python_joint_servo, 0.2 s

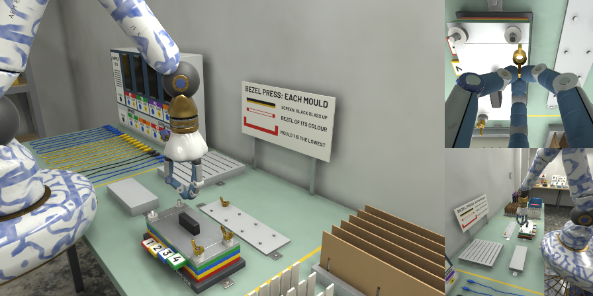R joints 8 21 -13 126 9 33 -4, 400 -124 112, 1 0 -100, 91 -42 1, 0, tips 0 -8 146, 7 5 146, -5 3 145. Torso joints 573. Base. Camera 96 -732 473, 51 78 -35, 83 -55 -2
arm.servo_j([0.147, 0.374, -0.231, 2.203, 0.161, 0.572, -0.065])
arm.gripper.move(0.000)
arm.move_thumb(0.000, -0.008, 0.146)
arm.move_index(0.007, 0.005, 0.146)
arm.move_middle(-0.005, 0.003, 0.145)
torso.move(0.573)
base.move(0.000, 0.000, 0.000)

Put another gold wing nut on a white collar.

arm.servo_j([0.156, 0.285, -0.248, 2.347, 0.140, 0.524, -0.082])
arm.move_thumb(0.000, -0.001, 0.142)
arm.move_index(-0.001, -0.002, 0.140)
arm.move_middle(0.002, -0.001, 0.142)
